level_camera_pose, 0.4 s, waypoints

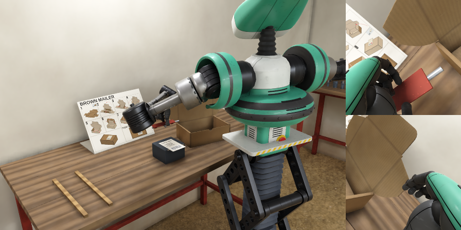R 361 513 1657, -38 90 19, -81 -43 39, 86, tips 15 -4 124, 21 98 125, 4 97 125, -13 98 122, -28 99 105. L -56 580 1454, 1 100 -1, 37 -1 -93, 20, tips 17 -22 107, 17 -71 108, 7 -44 68, -10 -41 60, -21 -40 55. Base. Camera 1559, -1 34 94, 100 3 0
R590628664462590519419457539086t500500500i500500500m500500500r500500500l500500500 L486645614501600499537499407020t500500500i500500500m500500500r500500500l500500500 B500500500

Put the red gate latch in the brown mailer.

Rt500501500l500499500 L518646631501600499543499410005t500496498i501505498m500500499r500500499
